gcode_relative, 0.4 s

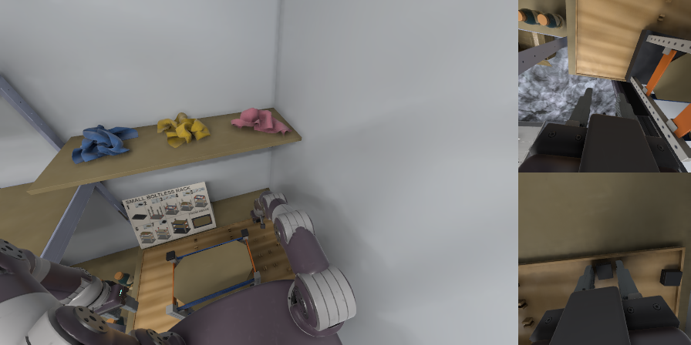R 575 -205 25, 21 1 -98, 7 -100 0, 41. L 255 360 268, -13 -11 -99, 1 -99 11, 44. Base. Camera 22 -25 992, 68 -23 -69, -32 -95 0

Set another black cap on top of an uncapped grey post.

T1 G91 G1 X-0.4 Y-0.1 Z0.2 A0.0 B0.0 C0.0 S1.0
